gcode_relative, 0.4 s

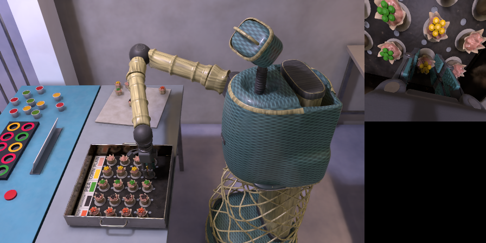R 558 -13 43, 0 0 -100, -24 -97 0, 36. Base. Camera 530 1080 1261, -10 -75 -65, -98 18 -5

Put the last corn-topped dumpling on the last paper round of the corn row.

G91 G1 X-0.1 Y-0.1 Z-8.0 A0.0 B0.0 C0.0 S35.9
